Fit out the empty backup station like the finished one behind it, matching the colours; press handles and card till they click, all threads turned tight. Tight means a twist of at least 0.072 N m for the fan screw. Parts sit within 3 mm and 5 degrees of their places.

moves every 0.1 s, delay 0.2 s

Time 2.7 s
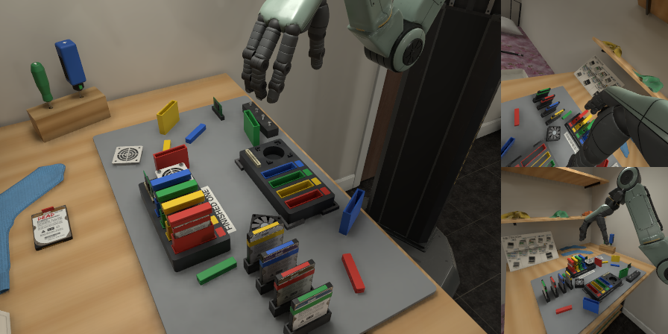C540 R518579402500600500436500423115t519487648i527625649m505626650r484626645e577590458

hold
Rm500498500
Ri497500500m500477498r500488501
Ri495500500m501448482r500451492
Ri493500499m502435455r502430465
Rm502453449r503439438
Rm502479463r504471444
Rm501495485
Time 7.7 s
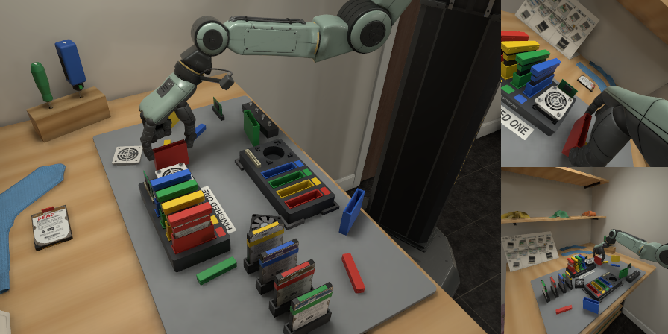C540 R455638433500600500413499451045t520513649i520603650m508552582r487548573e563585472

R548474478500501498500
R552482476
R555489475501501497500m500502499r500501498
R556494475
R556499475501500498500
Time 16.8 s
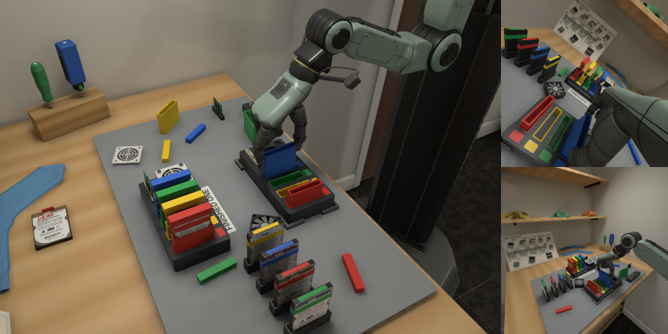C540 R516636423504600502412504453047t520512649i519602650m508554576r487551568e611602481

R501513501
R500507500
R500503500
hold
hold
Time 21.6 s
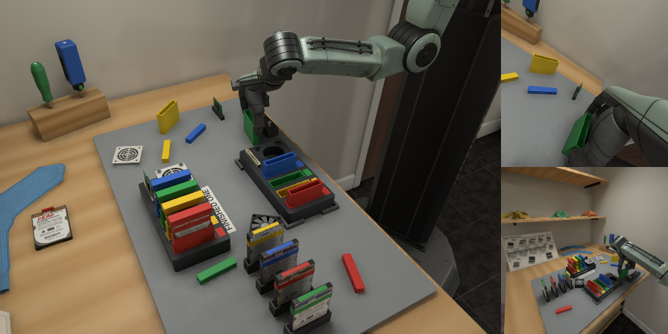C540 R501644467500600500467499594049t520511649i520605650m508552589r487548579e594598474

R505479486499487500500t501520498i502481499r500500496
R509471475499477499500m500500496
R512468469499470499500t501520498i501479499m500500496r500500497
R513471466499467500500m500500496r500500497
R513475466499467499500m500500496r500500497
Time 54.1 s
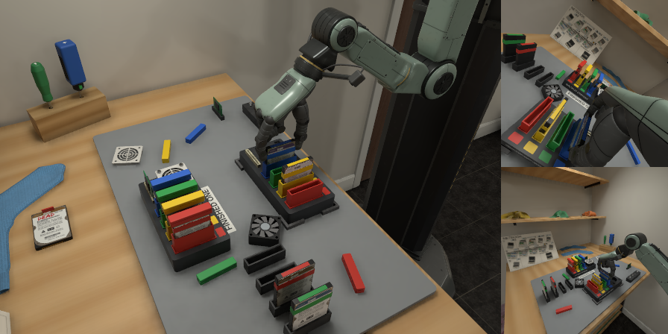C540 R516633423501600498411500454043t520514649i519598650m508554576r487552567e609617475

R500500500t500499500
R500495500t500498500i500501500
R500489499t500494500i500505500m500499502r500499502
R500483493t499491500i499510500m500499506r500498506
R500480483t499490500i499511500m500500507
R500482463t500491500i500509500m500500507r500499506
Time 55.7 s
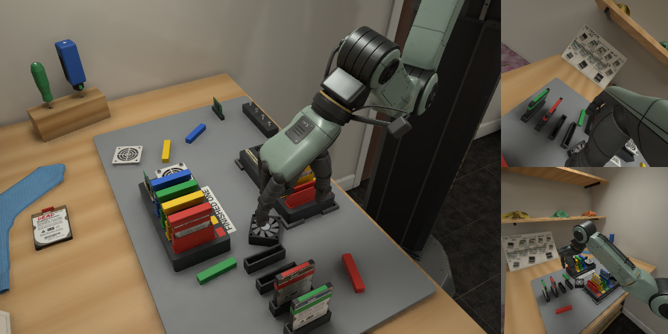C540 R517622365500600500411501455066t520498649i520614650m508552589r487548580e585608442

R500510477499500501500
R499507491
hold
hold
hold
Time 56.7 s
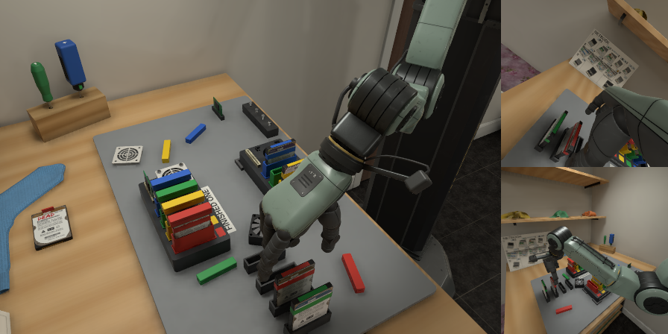C540 R518628346500600500411500454064t520500649i520613650m508553590r487549580e583604432

R500518501t499504500i499497500
R500515501i499497500
R500508500t500504500i500497500
Ri500497500
Rt500503500i500497500
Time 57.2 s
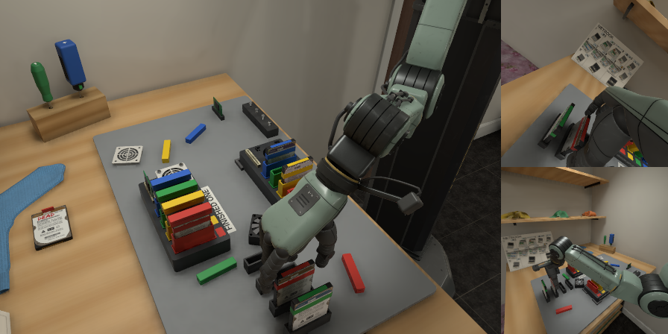C540 R518636346500600501411501454056t519505649i519608650m508553590r487549580e584605434

R500500500t500503500i500497500
Rt500503500i500497500
Rt500503500i500497500
Rt500503500i500497500
Rt500504500i500497500
Ri500496500
Rt500504500
Rt500500499i500500499
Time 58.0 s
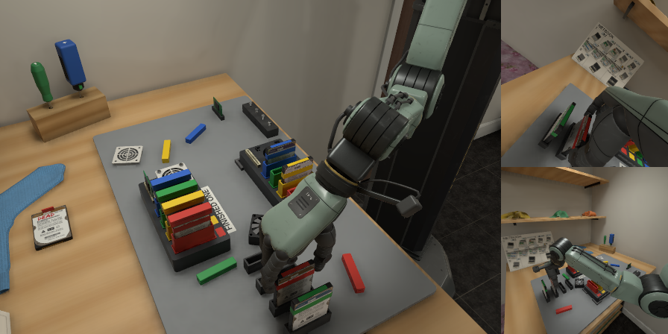C540 R518637346500600500411500454045t520512649i519600650m508553590r487549580e584605434

Rt500508499i501493499m500500498r500500498
Rt501515499i502485499m500500496r500500496
Rt501519499i502481499
Rm500500496r500500496
Rt501521498i501480498m500500496r500500497
R500497500t501521497m500500496r500500497
R500493500m500500496r500500497
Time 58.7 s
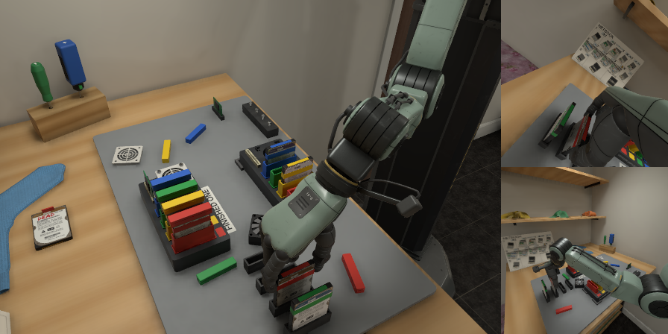C540 R518637346500600500411500454042t520515649i520598650m508553585r487549575e584605434

R500486500m500500496r500501497
R500480500
R501473506m500500497r500501497
R502466515499500500500
R503465531497500498500m500501498r500501497
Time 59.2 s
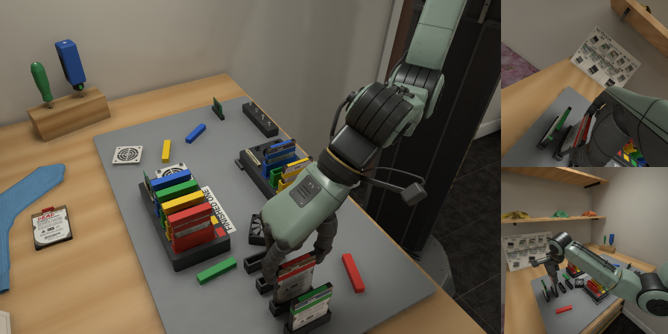C540 R518628347500600500411500454041t519515649i519598650m508553578r487550570e583604433

R506470547495500497500
R507478558494500496500
R507485562494500496500
R507491563494500496500
R508496563495500496500
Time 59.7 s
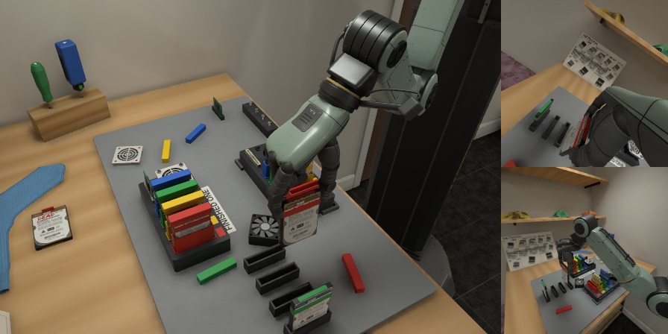C540 R521614368504600491411499454042t519515649i519598650m508554576r487551568e585609443

R508501561495500496500
R507505557495500496500
R506508544496500496500
R504511528
R502510513500500499500
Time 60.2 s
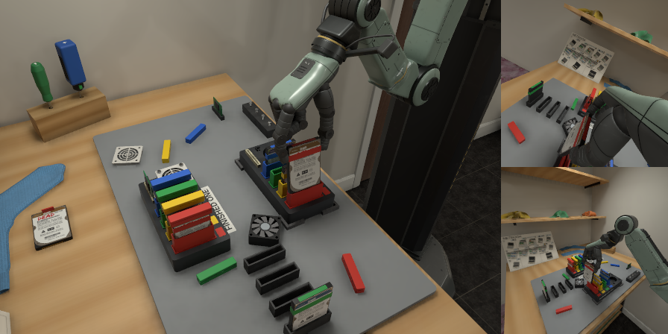C540 R525613400510598480411500454042t519515649i519598650m508554576r487551568e595615465

R501505504
hold
hold
R500504501498500499500
R500508502497500499500
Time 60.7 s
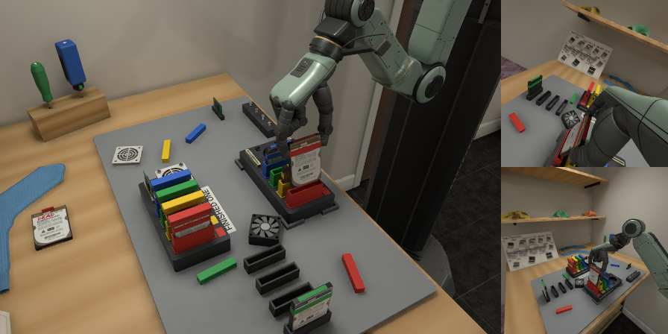C540 R526616405511597479411501454042t519515649i519598650m508554576r487551568e600616470

R500507502
R500504501499500500500
R499502500500500500500
R500501500502500501500
R503501496506500503500
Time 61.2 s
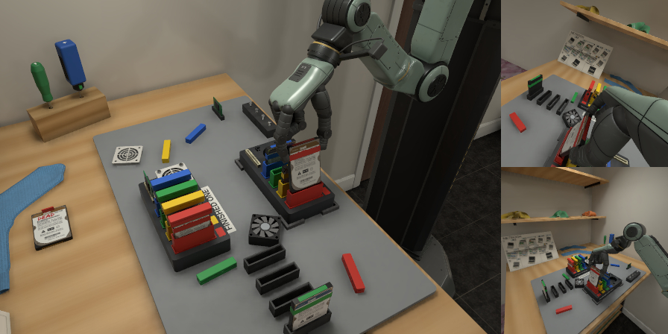C540 R526619405512596476411500454042t519515649i519598650m508554576r487551568e603617472

R505502491510500505500
R506506487513500507500
R506512487513500507500
R505518492508500504500
R502520498
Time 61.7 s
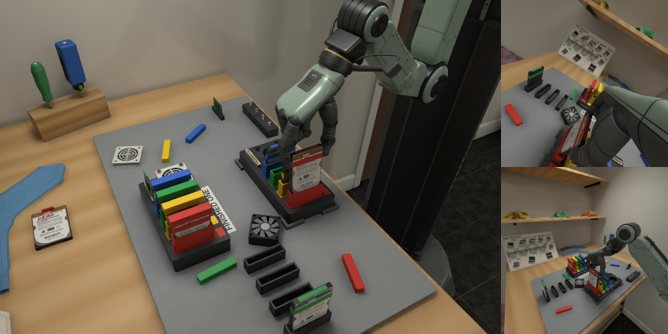C540 R527622402504600493411500454042t519515649i519598650m508554576r487551568e602616469

R500520501
R500517501
R500512500
R500506500
R500502500
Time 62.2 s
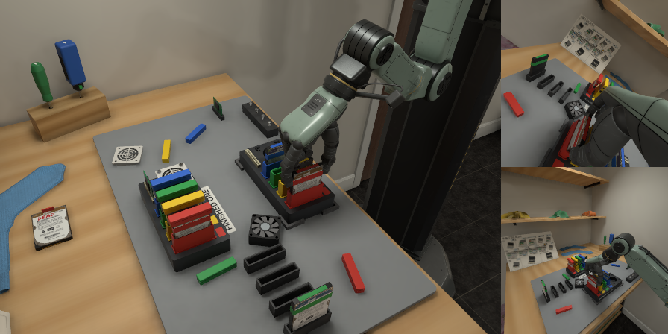C540 R528632401502600497411500454042t519515649i519598650m508554576r487551568e606617472

hold
hold
R500501500t500510499i501489499r500501500
Rt499500500i500499500r500500501
Rt500499500i500501500r500499500
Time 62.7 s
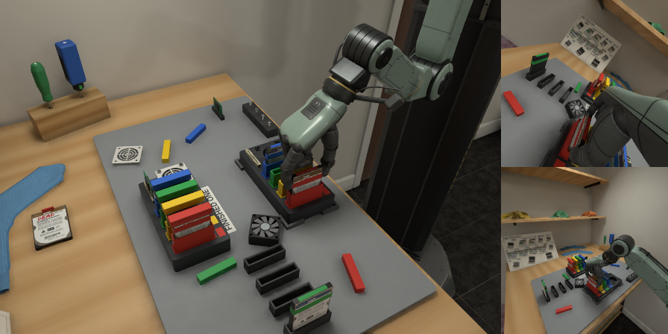C540 R528633401502600497411500454042t519515649i519598650m508554576r487551568e607617473

Ri500501500r500499500
Rt501500500i500501500
Rt500499500i500501500
R500495500t500495500i500505500m500500501
R500489499t500490500i500508500m500499506r500499505
R499482492t500489500i500510500m500500507r500499506
R498479481t500490500i500510500m500500507r500499507
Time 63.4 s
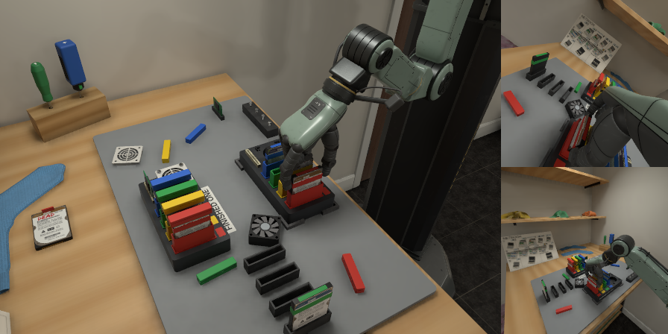C540 R528633401502600497411500454047t519512649i519602650m508554577r487550568e606617473

R497481461501500500500i501505500m500500507r500499507
R496486442i501502500m500499506
R496490433502500501500r500500504
R496494433
R496497433
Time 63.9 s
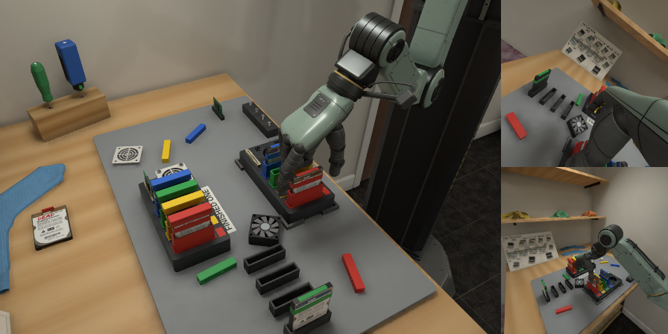C540 R527623385502600498411500454065t519499649i519613650m508553588r487548578e595615459

R495499434500500500500
R495502436
R496506441500499501500
R497510458
R498511476
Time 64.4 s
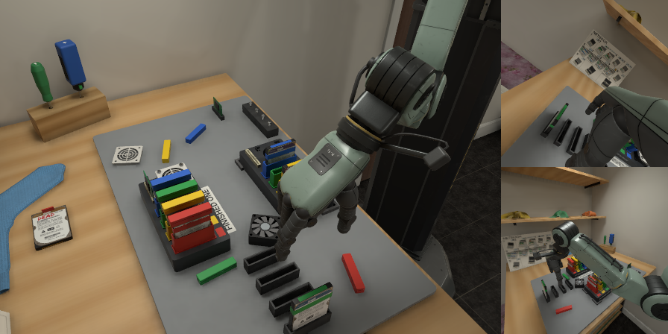C540 R524622345501600501411502454065t519498649i520613650m508552589r487549580e584602428

R499507490
hold
hold
hold
hold
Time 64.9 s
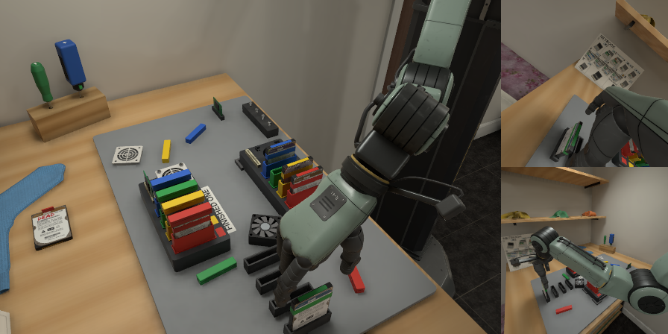C540 R523626335500600501411501454065t519498649i520613650m508552589r487549580e584600424

hold
R499506500t500503500i500497500
R500513500t500505500i500495500
R500518500
R500519500t500504500i500495500
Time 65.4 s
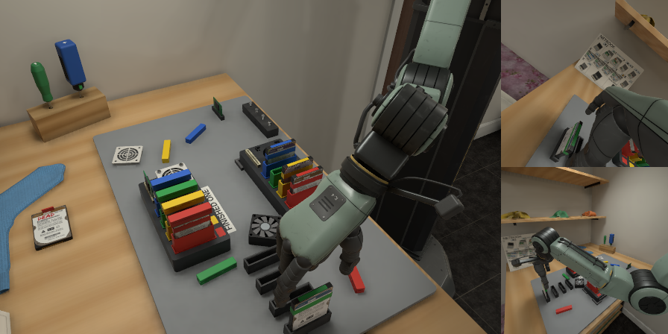C540 R523627335500600500411500454065t519499649i520613650m508552589r487549580e584600425

R500517500t500504500i500495500
R500514501t500504500i500495500
R500508500t500504500i500495500
Rt500504500i500495500
Rt500504500i500495500
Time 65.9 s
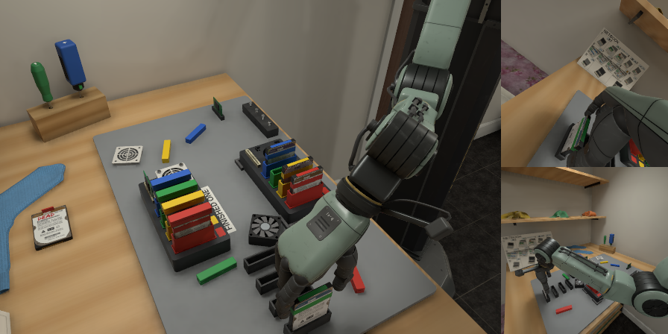C540 R523636335500600501411501454053t519506649i520604650m508552589r487549580e585602427

Rt500504500i500495500
Rt500504500i500495500
Rt500504500i500495500
Rt500502500i500497500
Rt501510499i501490499m500500498r500500498
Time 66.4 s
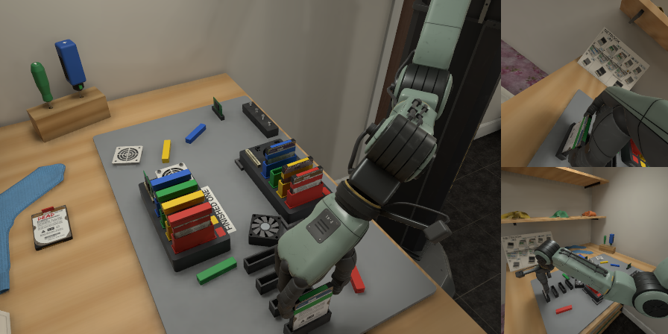C540 R523637335500600500411500454045t519511649i519598650m508552589r487549580e585602427

R500499501t501517499i502483498m500500496r500500496
R500495501t501520499i502481498
R500490500t501521498i502479497m500500496r500500496
R500483500m500500496r500500497
R500476501m500500496r500500497
R500466505m500500496r500501497
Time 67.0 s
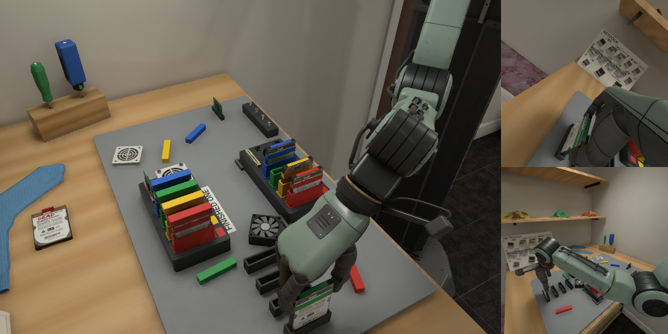C540 R523634335500600500411500454042t520513649i520596650m508552584r487549575e585601427

R499457513499500500500
R498454526498500499500m500500496r500501497
R497457539498500498500
R496464550497500498500m500501497r500501497
R496471556497500497500
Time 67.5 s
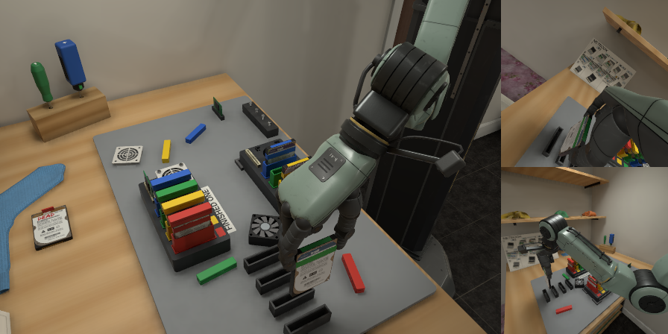C540 R523613343501600498411500454042t520513649i520596650m508553578r487550570e583601426

R496478559497500497500
R495484561496500497500t500520498m500501499r500501499
R495490562496500497500
R496493563497500497500
R496498564497500497500
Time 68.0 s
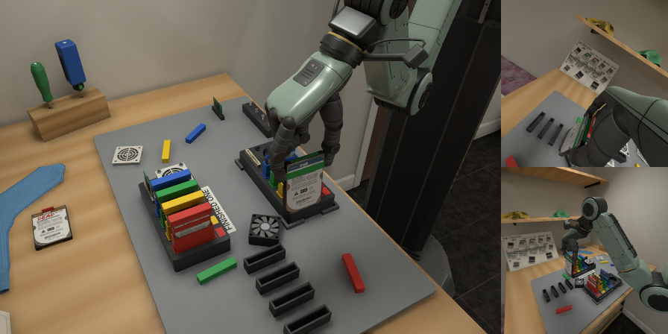C540 R520600374505599489411499454043t519513649i520596650m508554576r487551568e581606440

R495503563496500497500
R496508559496500497500
R496512555497500497500
R497522546498500498500
R498534535499500498500
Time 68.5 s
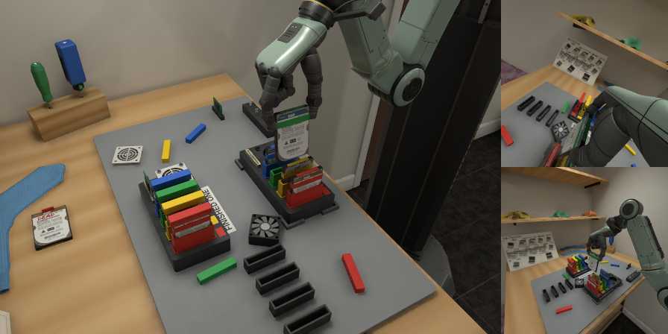C540 R518601407509598481411499454043t519513649i520596650m508554576r487552567e584613460

R499534520499500499500
R500527507
R500516501
R500506500501500500500
hold
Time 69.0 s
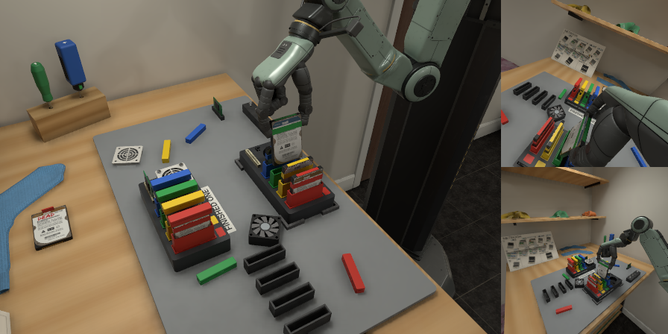C540 R518616420511597478411500454043t519513649i520596650m508554576r487552567e598616471

hold
R500503500499501499500
R500507500498502498500t502520498
R500507500
R500505501
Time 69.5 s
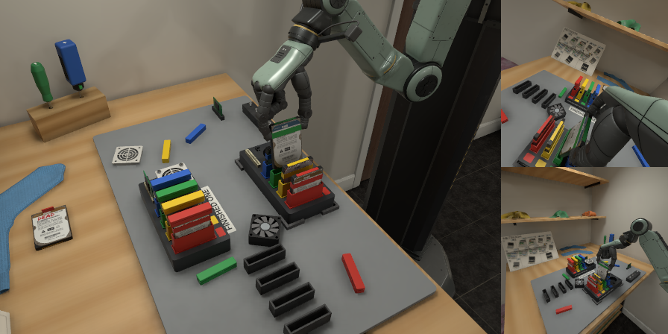C540 R518618420512597478411501454043t519513649i520596650m508554576r487552567e599616472

R500502501501500500500
R500501500502500501500
R502501496506500503500
R505503490510500505500
R507507487513500507500
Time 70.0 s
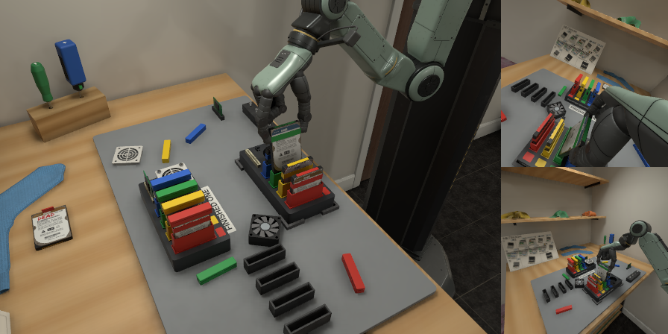C540 R517620420512597480411501455043t519513649i520596650m508554576r487552567e600616472

R507512487513500507500
R504517492508500504500
R501520498
R500520501
R500518501
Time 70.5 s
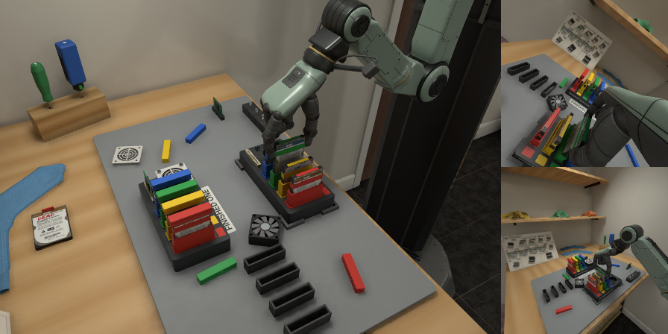C540 R520626415502600499410502456043t519513649i520596650m508554576r487552567e603617471

R500511500
R501506500
hold
R500500500
hold
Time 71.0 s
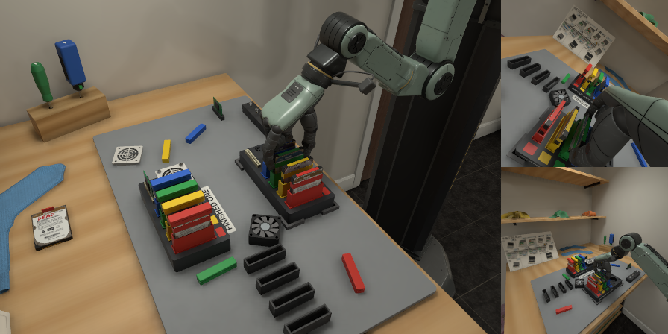C540 R520633416503600498410502455043t519513649i520596650m508554576r487552567e607617474

hold
R500501499t501510499i501489499
Rt501500500i500499500
Rt500499500i500501500
hold
Rt499500500i500501500
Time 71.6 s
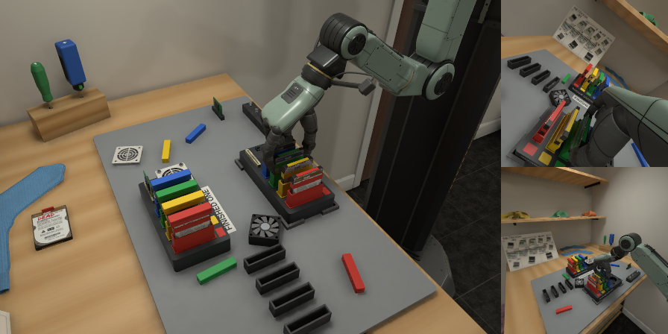C540 R520634415502600498410501455046t519511649i519598650m508554576r487552567e607617474

Rt500499500i500501500
R500496501t500496500i500505500m500500501r500500501
R500490501t500492500i500509500m500499506r500498506
R498482502500499500500t500490500i500511500m500499507r500497508
R495477505500498500500t500490500i500511500m500500507r500497508
R483480516500494500500t500495500m500500507r500499506
R471487528501490500500i500503500m500499506r500500504
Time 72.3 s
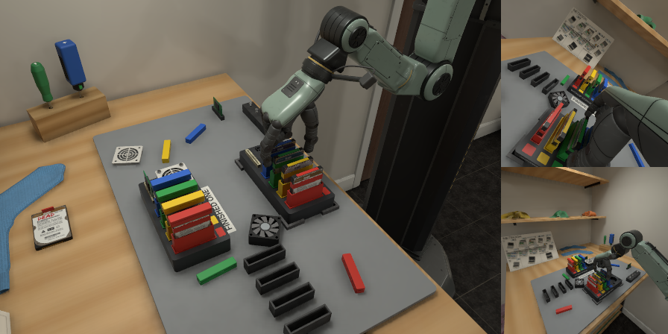C540 R519629416502600498411501455057t519504649i519607650m508553580r487549573e605617473

R464496535501489500500m500499505
R461504537500488501500
R460510539500487501500r500500501
R459513540501487501500
R458516540501487501500
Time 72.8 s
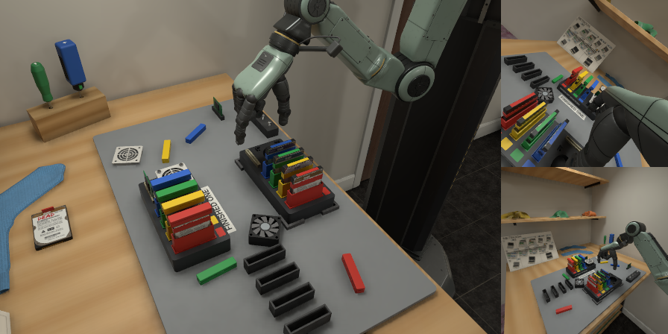C540 R504624431502600499420501440065t519499649i519614650m508552589r487548579e593615471

R458519540501487501500
R459521540501487501500
R461522538500487501500
R463522536500488501500
R467523533501490502500
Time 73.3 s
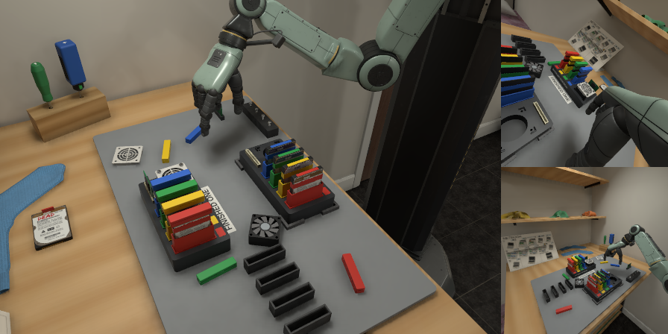C540 R479635455502600500440501420065t519499649i519614650m508552589r487548580e570609478

R473522527501491502500
R482519517501494501500
R490513509501497501500
R497507503
hold
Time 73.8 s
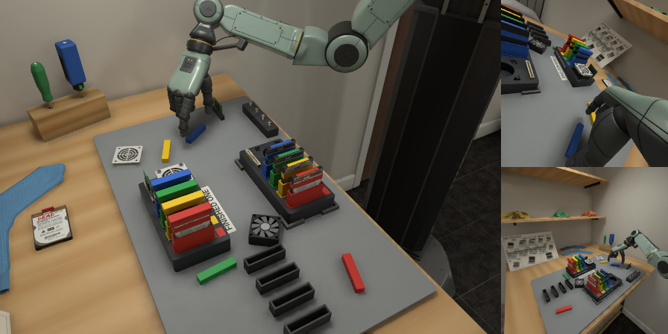C540 R464646469501600500454500411065t519499649i519614650m508552589r487548580e557602484

hold
hold
R500503499t500502500i500497500
R500507499500501500500t500504500i500495500
R501510499i500495500
